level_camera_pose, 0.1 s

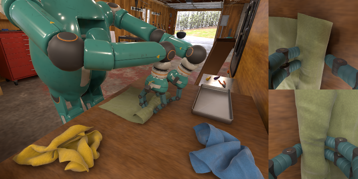R 78 314 516, -12 99 7, -84 -14 52, 29, tips 0 -23 146, 12 23 147, -12 22 147. L 149 307 606, -38 90 23, 77 44 -47, 37, tips 0 27 145, 12 -27 146, -12 -27 146. Base. Camera 1138, 1 41 91, 100 -3 0
R519578379488599507416486552029t500500500i500500500m500500500 L537577402462590523577544453037t500500500i500500500m500500500 B500500500

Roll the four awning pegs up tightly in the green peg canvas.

R519579379488599507416486552014t500513496i500489497m500489497 L536577402462589524577545454038t500502500i500501500m500500501
